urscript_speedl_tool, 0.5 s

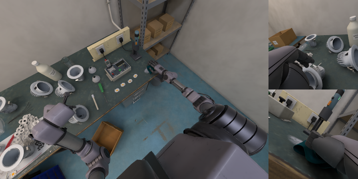R 188 795 513, -35 87 34, -52 -48 71, 42, tips 55 91 68, 30 143 97, 5 153 102, -20 145 97, -44 122 85. L -419 530 92, -15 96 24, 99 14 6, 96, tips 15 12 123, 26 -105 124, 5 -106 125, -16 -106 122, -40 -102 103. Base. Camera 1526, 0 93 36, 100 0 0

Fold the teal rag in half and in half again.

speedl(in_tool([0.042, -0.019, 0.037, 0.00, 0.01, -0.02]), a=5) # right
rq_move(144) # right
set_thumb([0.000, 0.001, 0.000]) # right
set_index([0.000, 0.000, 0.000]) # right
set_middle([0.000, 0.000, 0.000]) # right
set_ring([0.000, 0.000, 0.000]) # right
set_little([0.000, 0.000, 0.000]) # right
speedl(in_tool([0.000, 0.000, 0.000, 0.00, 0.00, 0.00]), a=5) # left
rq_move(0) # left
set_thumb([0.000, 0.000, 0.000]) # left
set_index([0.000, 0.000, 0.000]) # left
set_middle([0.000, 0.000, 0.000]) # left
set_ring([0.000, 0.000, 0.000]) # left
set_little([0.000, 0.000, 0.000]) # left
set_base([0.000, 0.000, 0.000])
